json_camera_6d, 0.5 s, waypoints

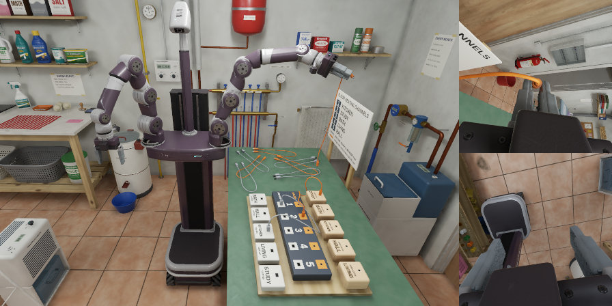R -564 38 1220, -1 88 48, -100 -2 0, 94. L 513 -341 1106, 83 51 -23, 4 -47 -88, 12. Base. Camera 823, 1 -88 -48
{"right": {"position": [-0.564, 0.038, 1.220], "rotation": [-0.008, 0.481, -0.876, -1.000, -0.015, 0.000], "gripper": 0.094}, "left": {"position": [0.513, -0.341, 1.106], "rotation": [0.559, -0.722, 0.408, 0.041, -0.468, -0.883], "gripper": 0.012}, "base": [0.000, 0.000, 0.000]}

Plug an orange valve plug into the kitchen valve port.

{"right": {"position": [-0.564, 0.038, 1.220], "rotation": [-0.008, 0.481, -0.876, -1.000, -0.015, 0.001], "gripper": 0.094}, "left": {"position": [0.513, -0.341, 1.106], "rotation": [0.559, -0.722, 0.408, 0.041, -0.468, -0.883], "gripper": 0.000}, "base": [0.000, 0.000, 0.000]}
